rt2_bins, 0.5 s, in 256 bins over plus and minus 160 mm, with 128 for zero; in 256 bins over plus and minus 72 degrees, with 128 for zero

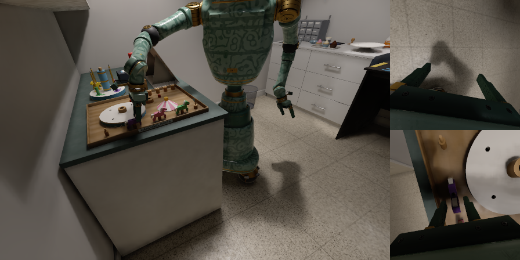R 628 -345 857, 15 -15 -98, -69 -73 1, 40. L -123 392 543, 8 46 -89, 84 45 31, 110. Base. Camera 1201 147 1233, -78 -30 -55, -32 95 -6

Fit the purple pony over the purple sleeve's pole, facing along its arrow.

0 128 128 128 128 128 128 205 128 128 128 128 128 128 0 128 128 128
